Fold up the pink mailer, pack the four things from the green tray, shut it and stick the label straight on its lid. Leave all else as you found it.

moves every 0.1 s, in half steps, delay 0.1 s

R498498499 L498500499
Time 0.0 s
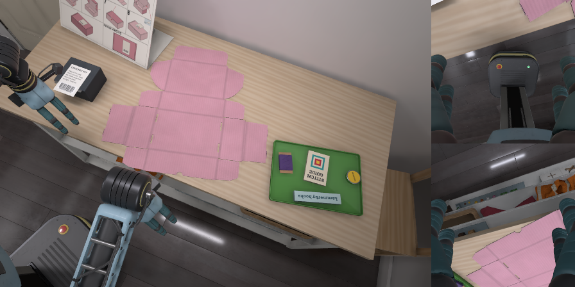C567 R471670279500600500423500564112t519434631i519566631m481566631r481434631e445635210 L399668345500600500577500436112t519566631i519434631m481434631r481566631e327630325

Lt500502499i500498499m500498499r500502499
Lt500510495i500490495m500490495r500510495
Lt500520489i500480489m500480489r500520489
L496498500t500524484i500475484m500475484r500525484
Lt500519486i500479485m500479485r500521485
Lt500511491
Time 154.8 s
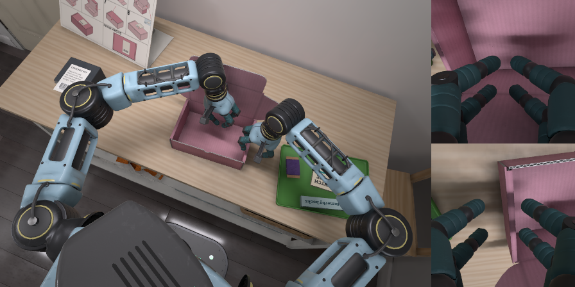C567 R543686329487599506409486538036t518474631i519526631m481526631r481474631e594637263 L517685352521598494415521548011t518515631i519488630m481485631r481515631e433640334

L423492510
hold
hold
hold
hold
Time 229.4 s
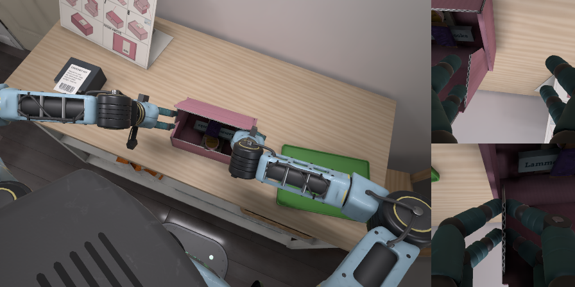C567 R537678333519578560407494536000t519494631i519507631m481507631r481493630e592615265 L469671346525587542406511532086t519551631i519449632m481449631r481551631e380616313

L485502512461490471500
L487502511461488471500
L487502511461488471500
L487502511462490469500
L487502511462490469500
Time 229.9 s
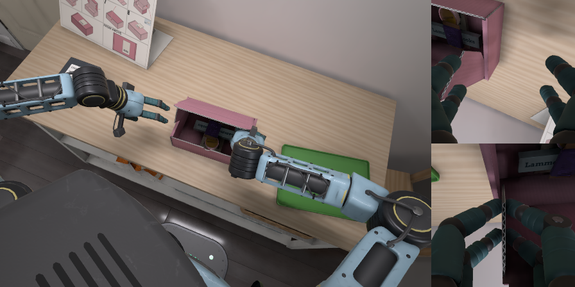C567 R537678333519578560407495536000t519494631i519507631m481507631r481493630e592615265 L464672348541589519409537520086t519551631i519449632m481449631r481551631e373614305

L487502511462490469500
L487502511462488469500
L486504511462488469500
L488504510462488469500
L494504508462490469500
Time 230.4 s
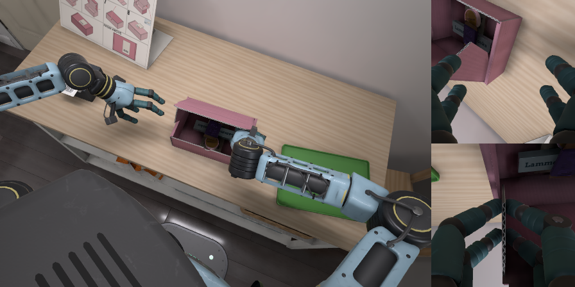C567 R537678333519578560407495536000t519494631i519507631m481507631r481493630e592615265 L462673350559581500419559500086t519551631i519449632m481449631r481551631e371614303

L501504507462490469500
L510504507461490471500
L517506506461490471500
L522506505461490471500e520514526
L522506505462488469500
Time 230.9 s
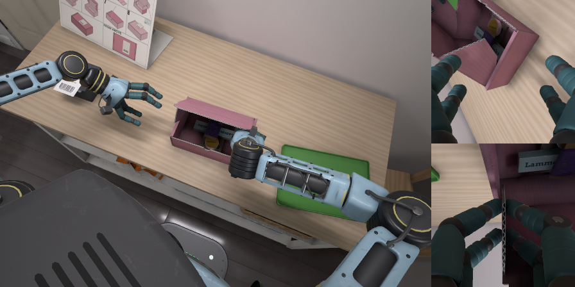C567 R537678333519578560407495536000t519494631i519507631m481507631r481493630e592615265 L462674352575564485434571477086t519551631i519449632m481449631r481551631e373616305

L524504506462488469500
L524506506462488469500
L525506504462490469500
L523506503464490470500e524546515
L523506503463490472500e523558507
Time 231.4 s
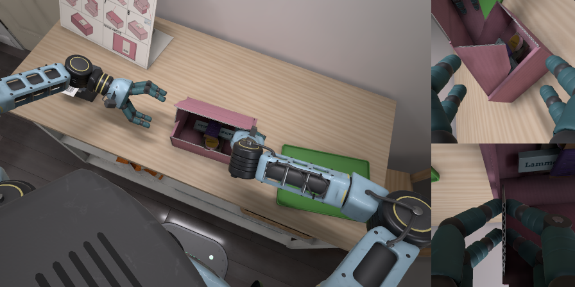C567 R537678334519578560407495536000t519494631i519507631m481507631r481493630e592615265 L467675353588541476452574452086t519551631i519449631m481449631r481551631e378621310

L525508504461488471500e522574496
L530508502461488471500e527582491
L536508500464488470500e530586486
L546508494473492477500e531574489
L555506490484494487500e529560492
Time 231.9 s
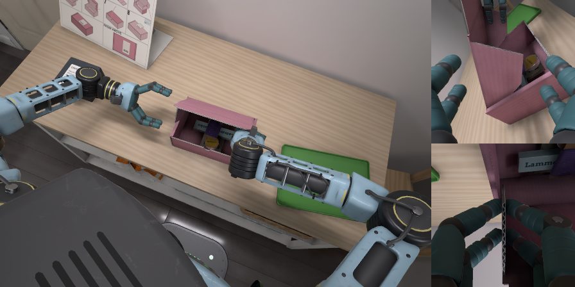C567 R537678334519578560407495536000t519494631i519507631m481507631r481493630e592615265 L473676354596516475471566430086t519551631i519449631m481449631r481551631e383635310

L560506488e529546497
L558506492e530540498
L550512499e536540500
L539514507e537538503
L526512507
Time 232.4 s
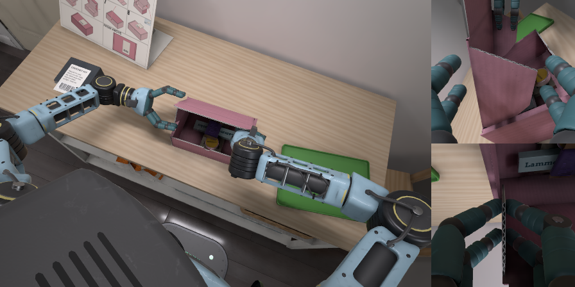C567 R537678334519578560407495536000t519494631i519507631m481507631r481493630e592615265 L484677353597508476476562425086t519551631i519449631m481449631r481551631e389645308

hold
hold
hold
hold
R503500499t500508497i500487494m500488494r500513494 L499500497t500488500i500511500m500511500r500487500
R504500502501500498500t500499500i500499500m500499500r500499500 L500502500501502498500
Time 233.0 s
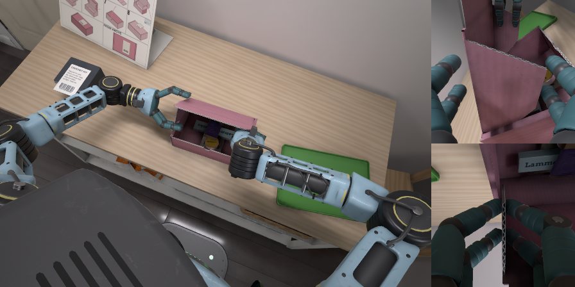C567 R537678334519578560407495536000t519494631i519507631m481507631r481493630e592615265 L487679354597509477476562425086t519551631i519449632m481449631r481551631e392648309

R504500502499500497500t500498500i500502500m500502500r500498500 Lt500488500i500511500m500511500r500488500e513514500
R504500502500498496500t500496500i500504500m500504500r500496500 L501502503500504500500t500495500i500503500m500504500r500495500
R503500499500496496500t500490500i500511500m500510500r500490500 L499502502t500497500i500504500m500504500r500499500
Rt500475499i500523500m500524499r500478500 Lt500497500i500505500m500506500r500494500
R500492491t500468498i500524500m500525499r500476500 L499502497500500500500t500491499i500516499m500516499r500484499
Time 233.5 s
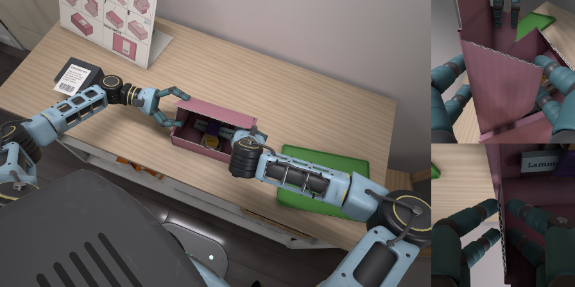C567 R538678334520577560406497535011t519486631i519514631m481514631r481487631e592615265 L487679355596508475475562426064t519539631i519458632m481459631r481540631e393650309

R497482485498498499500t500480499m500518500e500484500 Lt500485498i500525496m500525496r500475496
R494464477t500494500m500509500r500490500 Lt500485497i500526495m500526495r500475495
R496452469495498502500 Lt500488498i500523496m500524496r500479496
R518456455489496508500 L501500498t500494500i500517498m500518498r500486498
R546470445483492511500r500499500 Lt500498500i500512499m500513499r500491499
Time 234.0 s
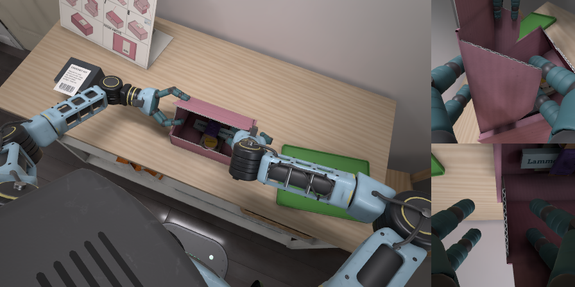C567 R537672330519578559406497533055t519464631i519535631m481535631r481466631e593612264 L487680355597507475476562425058t519533630i519459631m481459631r481536631e393650308

R577486443478484516500 Lt500500501i500509499m500510499r500494499
R591496450476478517500 Lt500500501i500506499m500507499r500496500
R576482474476470508500 Lt500501500i500505499m500506499r500497500
R555462499477464497500m500493499 Lt500498500i500510499m500510499r500494500
R533444519479458489500m500483500 Lt500494499i500515499m500515499r500488499
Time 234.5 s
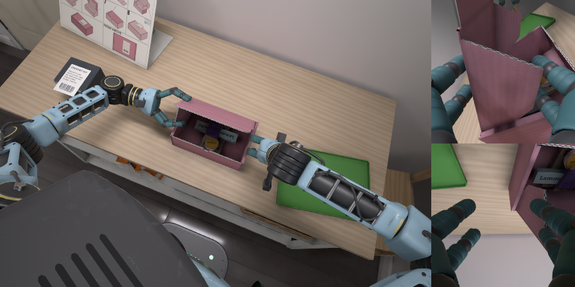C567 R550669321504588548402494520055t519465631i519535631m481552631r481465631e603608245 L488679354596508474475562426062t519537631i519459631m481459631r481538631e394650309

R519436528480456487500m500481499 Lt500490499i500519498m500520498r500482498
R513436531480456485500m500494500e486462527 Lt500491499i500518498m500518498r500483498
R513434531482456486500m500499500e485464528 Lt500494500i500514499m500515499r500486499
R513434531483456485500m500502500e480462535 Lt500497500i500510499m500511499r500491499
R513436531482454486500m500502500 Lt500499501i500507500m500508500r500494500
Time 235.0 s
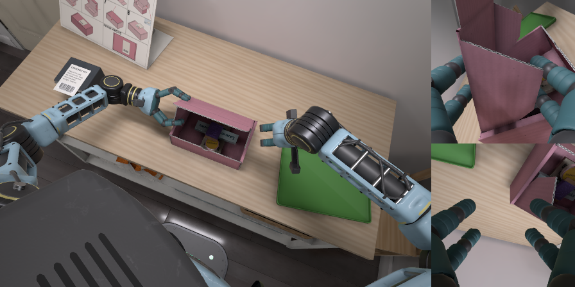C567 R555657327500593536401504490055t519465631i519535631m481534631r481465631e602602246 L487679355596508475476562426059t519535631i519460631m481460631r481537631e394650309

R503442533482454486500 Lt500500501i500505500m500506500r500496500
R490450533482454486500
R465464534484454487500 Lt500497499i500510499m500511499r500493499
R441478535485452490500 Lt500493499i500516499m500517498r500487499
R423490537486452493500 Lt500491499i500520498m500520498r500483498
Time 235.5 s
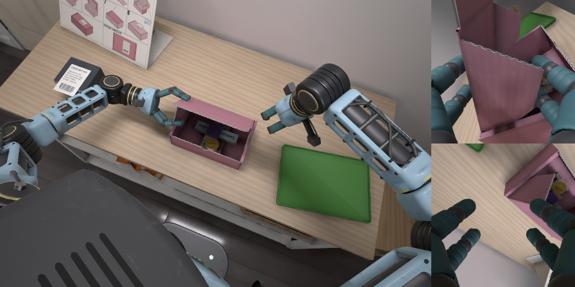C567 R553647334499597524410510458055t519465631i519535631m481535631r481465631e597596255 L487679355596508475475562426060t519536631i519459631m481459631r481538631e394650309

R413496538488452494500 Lt500493499i500517498m500517498r500485498
R408500538488452494500e429494576 Lt500495500i500512499m500513499r500489499
R409500537489452495500e424496573 Lt500498500i500509500m500510499r500493499
R407500536487450495500e417498570 Lt499500500i500506500m500507499r500495499
R409500537488450496500e413502565 Li500505500m500505500r500497500
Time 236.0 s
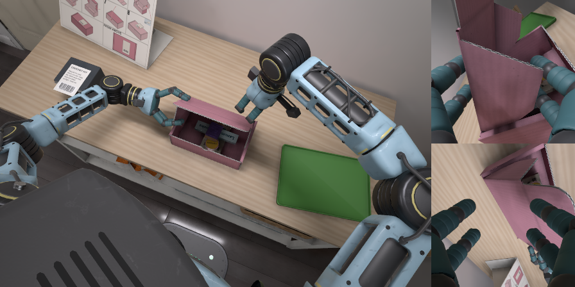C567 R536646342498599513430508429055t519465631i519535631m481535631r481465631e584594271 L487679355597508475476562426060t519535631i519459631m481459631r481537631e394650309

R409500537488452496500 Lt500499500i500506500m500507500r500495500
R409500537489452495500 Lt500496500i500511499m500512499r500492499
R408498538488452494500 Lt500495500i500514499m500515499r500489499
R412498536489454495500 Lt500494500i500515499r500488499
R436500523493468496500 Lt500495500i500512499m500513499r500489499
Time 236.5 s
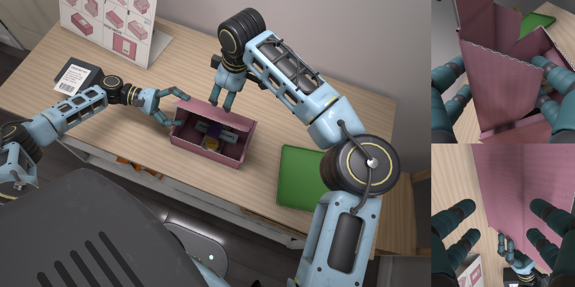C567 R517646350498600502458501409055t519465631i519535631m481535631r481465631e564595284 L487679355596508475476562426060t518536631i519460631m481460631r481537631e393650309

R466500509496482498500 Lt500497500i500510499m500511499r500491499
Lt500498500i500508500m500509500r500493500
Lt500499500i500507500m500507500r500495500
Li500506500
Li500509500m500510499
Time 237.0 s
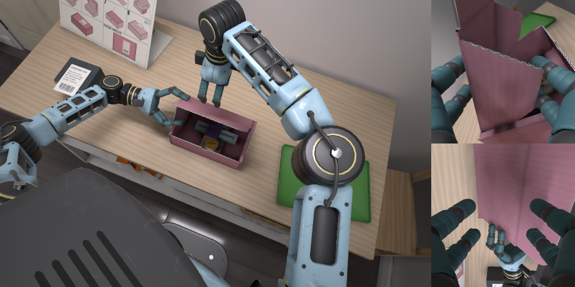C567 R511646352500600499469499405055t519465631i519535631m481535631r481465631e552597287 L487679355596508475476562426060t518536631i519459631m481459631r481537631e393650309

Lt500496500i500512499m500513499r500491499
Lt500495500i500514499m500514499r500490499
R504498497
Lt500496500i500511499m500512499
Lt500497499i500509499m500510499r500492499
Lt500498500i500508500m500509500r500494500
Li500507500m500508500
Lt500499501r499495500
Lt500498500i499510499m499511499r499493499
R497504489500502500500 Lt500496499i499513499m499514498r499490499
R490514475500508500500 Lt500494499i499515499m499515498r499489499
R485524463502510501500 Li499514499m499513499
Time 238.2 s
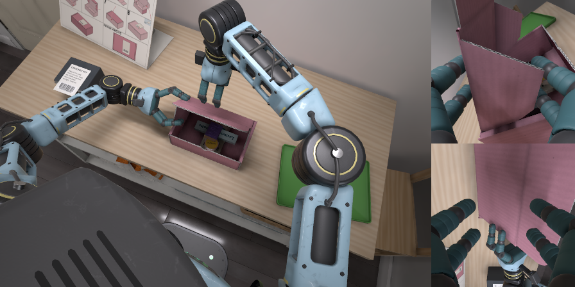C567 R511646351500600500468499405055t519465631i519535631m481535631r481465631e553597287 L487679355596508475476562426060t518536631i519460631m481460631r481537631e393650309

R484530456e530504493 Lt500496500i499510499m499511499r499491499
R484534456505506498500e529502492 Lt500498500i499508499m499509499r499493499
R485538459508502497500e527500491 Lt500499501i499507500m499507500r499494500
R488544462514502494500 Li499506500m499507500r499495500
R490550468520500492500 Lt501497500i499507500m499508500r499494500
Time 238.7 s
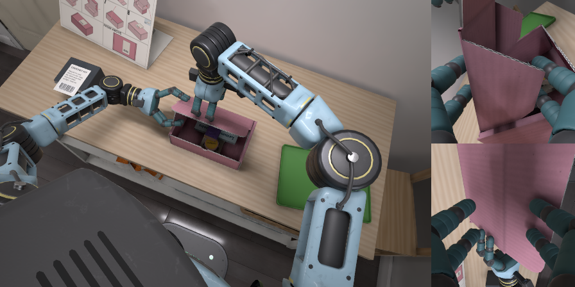C567 R507653344501600503464503407054t519465631i519534631m481534630r481465631e559597286 L487680355596508475476562426061t518538631i519461631m481460631r481538631e393650308

R492554476525500490500m500501501 Lt501492499i499510500m499513499r499489499
R497558485525500490500i500502501m500502501 Lt501486498i499517498m499521497r499481497
R503558499520500492500 Lt500484498i499521497m499524496r499477496
R507556513511500497500 Lt500487499i499519498m499522497r499480497
R510552521497500501500i500503501m500503501 L499498497t500492499i499515498m499517498r499487498
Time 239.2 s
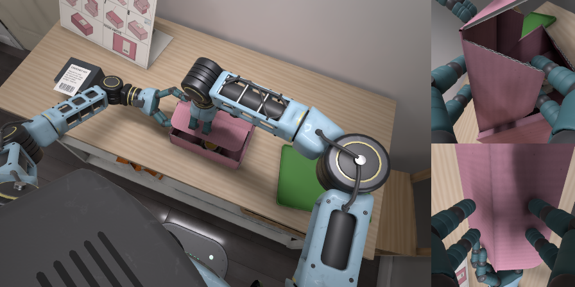C567 R507663341507598518464519409053t519465631i519534631m481534631r481465631e563598285 L487680355597507475476563426058t519536631i519461631m481460631r481536631e394650309

R513548527483498507500 Lt500495500i499510499m499512499r499492499
R515542532471500512500 Lt500498500i499507499m499509499r499495499
R517538533463500515500 Lt500499501i499505500m499507500r499497500
R514532525466500514500 Lt500498500i499504500m499506500r499497500
Lt500495500i499508500m499511499r499492500
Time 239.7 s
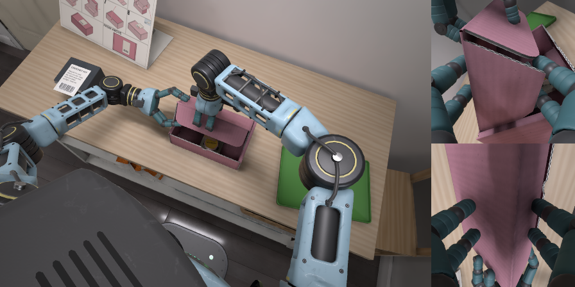C567 R508671347501600501463501407056t519465631i519537631m481537631r481465631e558606287 L487680355597507475476563426061t519538631i519461631m481460631r481538631e393650308

R506514505m500498500 Lt500490499i499514499m499517498r499485499
Ri500497500m500496500 Lt501485498i499520497m499523496r499479497
Ri500496500m500495500 Lt501486498i499519497m499522497r499480497
Ri500495500 Lt501489499i499517498m499519498r499483498
Ri500495501m500494500 Lt500493500i499511499m499513499r499489499
Ri500494501m500494500 Lt500498500i500504500m500504500r500496500
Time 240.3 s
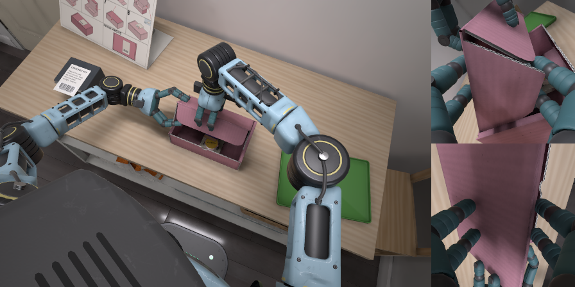C567 R509672348497600494464493407058t519465631i519539631m481538631r481465631e554609288 L487680355597507475476563426059t518536631i519462631m481460631r481536631e394650308

Rm500493500 Lt500501500i500499500m500499500r500501500
Ri500493500 Lt500503500i500497500m500497500r500503500
Rm500493499 Lt500505500i500495500m500495500r500505500
Ri500494500m500494499 Lt500513500i500487500m500488500r500513500
Li500491500m500490500
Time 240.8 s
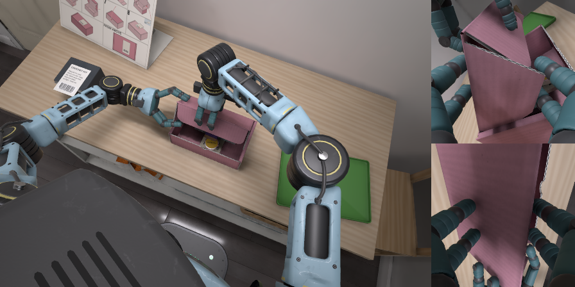C567 R509673348498600494464494407054t519465631i519535631m481535631r481465631e554609288 L487680355597508475476562426065t518540631i519459631m481457631r481540631e393650309

Rm500496500 Lt500507500r500508500
Ri500498500m500497500 Lm500500499
Lm500502500
Rt500501500m500498500 Lm500502500
Ri500499500 L496496503503508499500e518510505
Rm500499500 L487494507505514498500
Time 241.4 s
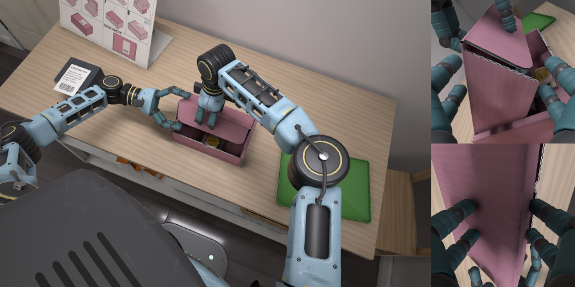C567 R509673348498600495464494407053t519464631i519533631m481533631r481464631e554609288 L487680355596508475475562426084t518550631i519450631m481450631r481550631e393650309

Rt499501501i500500501 L465488511505514498500e520514501
R501504498503500499500m500499501 L442484513e499506493
R497510489514502494500 L417486518e485496490
R493520478528502490500t500501500m500499500 L402490524e481486497
R490530470537502485500i500499500e538478488 L395492529e488488501
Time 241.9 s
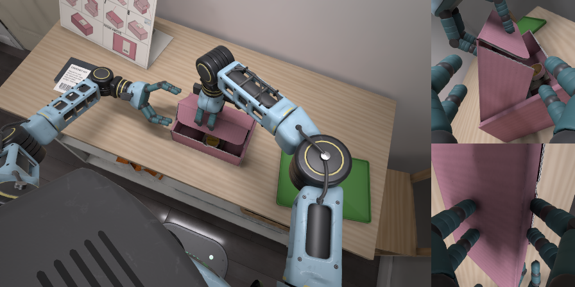C567 R509674348500600498463498407054t518465632i519535632m481535632r481464631e555609288 L477678358595508469471564429084t518550631i519450631m481450631r481550631e394651308

R491536469542502483500 L400494529e498492504
R490540470542500483500 L428496522
R491542473544500484500 L461496511
R493546474542500483500t500501499i500500499m500499500
R494544477541500485500
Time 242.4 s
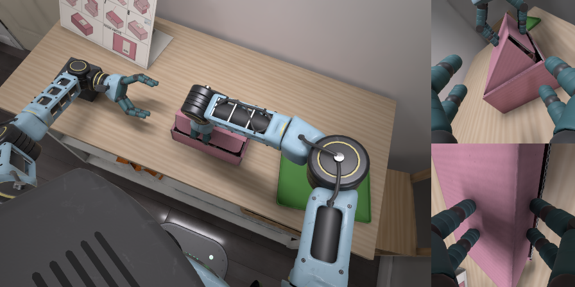C567 R507681343511596527464530412054t518465632i519534632m481535631r481465631e561605286 L461677363595508469471564429084t518550631i519450631m481450631r481550631e393649308

R495532484531498489500t500502499
hold
hold
hold
Rt501501500
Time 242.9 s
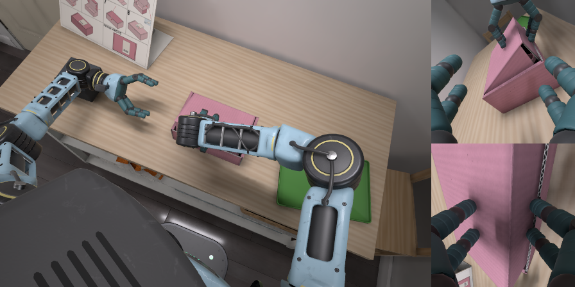C567 R506686341517589542467546417053t518465631i519535631m481535631r481464631e559605287 L461677363595508468471564429084t518550631i519450631m481450631r481550631e393649309

hold
R499496497495502502500t501489500i500512500m500512500r500490500
R500490496486502506500t500487500i500515500m500514500
R499490493477502510500
R497494487469502513500t499496500i500505500m500505500r500495500
R495502484465502516500
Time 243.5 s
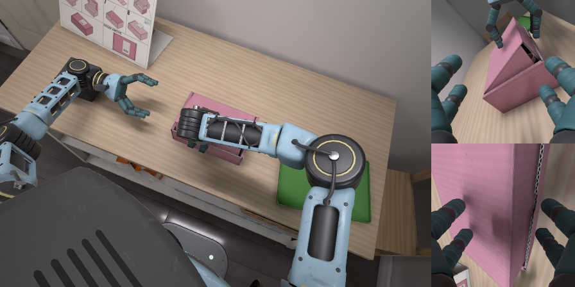C567 R506685340514593535465537414078t519453631i519548631m481547631r481456631e560605287 L461677363595508469471564429084t518550631i519450631m481450631r481550631e393649308

R495506484465500516500i500498500m500499500
R495508484465500516500
R497510485465500516500
R497512487466500514500t500502500
R500516491469500513500r500502500
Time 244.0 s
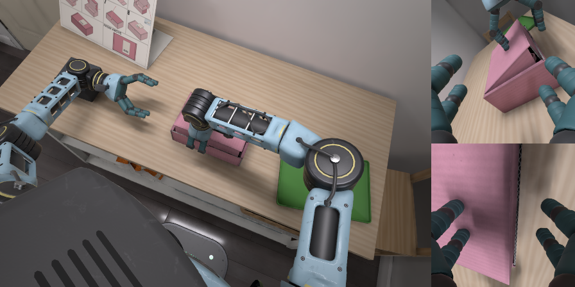C567 R504687337504599511462512408078t518452631i519546631m481547631r481453631e561609286 L461677363595508469471564429084t518550631i519450631m481450631r481550631e393649308

R499518493471500512500
R500518496475500510500e479526505
R502518496482500509500t501502501e481518506
R502518496e487516504
R502514496t501502501r500502501e492510503
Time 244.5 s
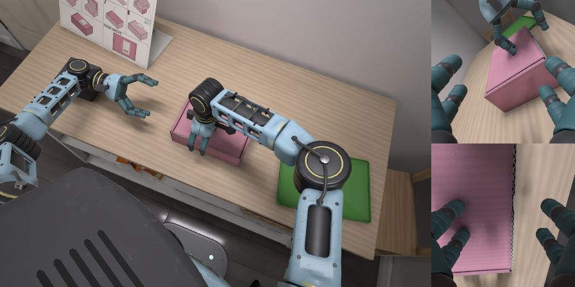C567 R504690336497600493462492408077t519453631i519546631m481547631r481453631e558614287 L461677363595508469471564429084t518550631i519450631m481450631r481550631e393649308

Rr500501500
R504496502500500500500
R506474510504500497500r500499500
R511448517508500497500t500503500r500499500
R511428522512500495500t499500500
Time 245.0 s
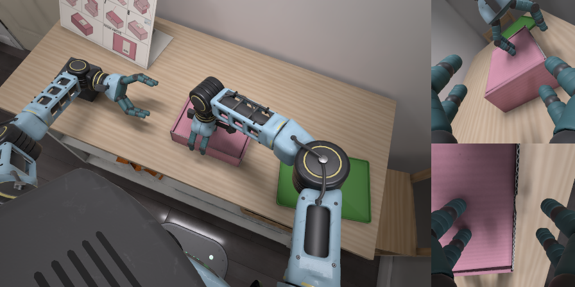C567 R505689338497600494462493408075t519455632i519546631m481547631r481454631e558614287 L461677363595508468471564429084t518550631i519450631m481450631r481550631e393649309

R510434516512500495500
R506458510t500498500
R503480504
hold
hold
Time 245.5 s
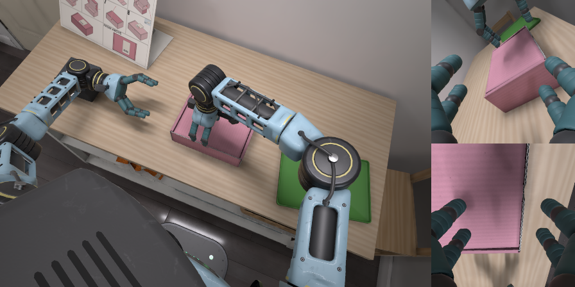C567 R506679341500600500462500408076t519454632i519546631m481547631r481454631e559609287 L461677363595508468471564429084t518550631i519450631m481450631r481550631e393649308

hold
R511494510502500501500t500505500i500493501m500495500r500506500 L473500495504486505500t501493500i500505500m500506500r500495500
R518490523t500511500i500487501m500489500r500512500 L444500496508472511500t501487500i500511500m500512500r500489500e437490447
R525486535i500488500m500489500r500512500 L421498496511460514500t500487500r500489500e418486424
R526484538503500499500t500511500i500489500m500489500r500512500 L413496494511456517500t500488500i500511500m500511500r500489500e420484414
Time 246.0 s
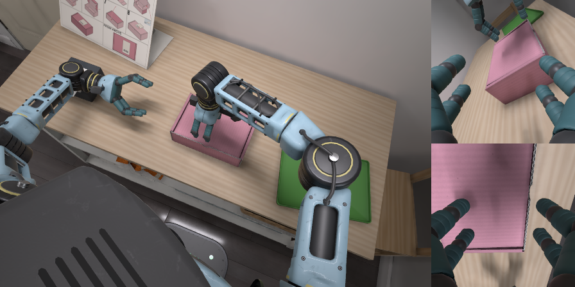C567 R507678343499600500462500408062t519461632i519539632m481541631r481460631e559609287 L456677363597512477475565428070t519542631i519456632m481456631r481544631e388648305

R527484539t500512500i500488500m500488500r500512500 L412496496511456517500t500488500i500511500m500512500r500489500e431484411
R527484539t500512500i500488500m500488500r500512500 L414498496511456517500t500488500i500511500m500512500r500489500e442484412
R527484539503500499500t500513500i500487500m500488500r500512500 L414498496511458517500t500490500i500512500m500512500r500488500e450482414
R526484541t500513500i500487500m500487500r500513500 L415500495511458517500t500495500i500511500m500505500r500489500e455478412
R527484539504500497500t500506500i500488500m500487500r500512500 L415500495511458517500t500497500i500506500m500506500r500494500e462478416
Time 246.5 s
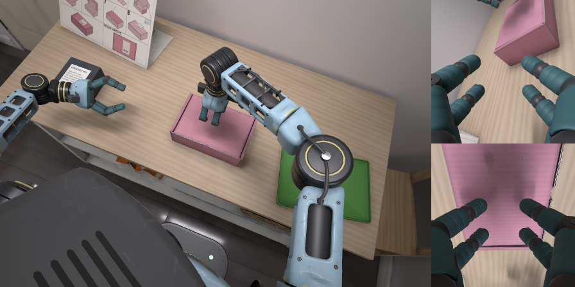C567 R513675352500600501462501408029t519478632i519523632m481525631r481477631e556609288 L438677363597524509490569428038t519525631i519471632m481472631r481529632e374645287

R526484538t500507500i500494500m500494500r500506500 L415502495511456517500t500498500i500504499m500504499r500496499e472484414
R527484539i500496500m500494500r500505500 L415504495512456515500t500491498i500513496m500515496r500487496e480490416
R526486538504500500500t500507498i500492497m500493497r500507497 L414506496511456517500t500497500i500506499m500505499r500494499
R520490526t500501500i500498500m500497500r500502500 L414506496511456517500t500501500i500499500m500499500r500501500
Rm500499500 L414506496511456517500m500495502e506510422
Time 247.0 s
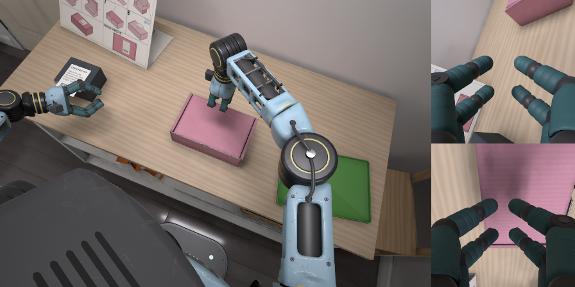C567 R518672360500600502462502408007t519488631i519512631m481513631r481488630e550609289 L421678364586533539503574432021t519519630i519482630m481482630r481518630e368642269

Rt500498500i500502501 L415508495511456517500r500505501e517520423
L415510495511456517500i500498501e519518429
L416510497513456518500e517512437
L416512497513456518500e521516441
L418512498511456517500e526522446
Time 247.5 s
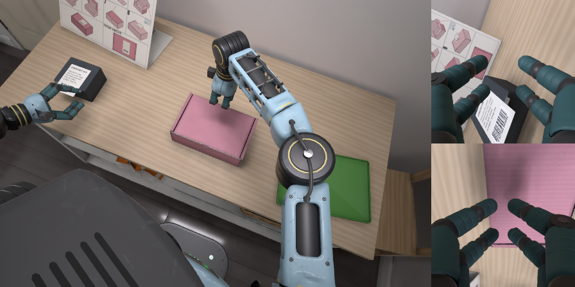C567 R519672362500600503462503408010t519487631i519513631m481513631r481487631e549609289 L403681364565538566513580441030t519523631i519477631m481477631r481523631e370644254

L416512497511456517500e527520451
L419514496511456517500e526518457
L421512496511458517500e530522464
L444510496508468511500
L470504498
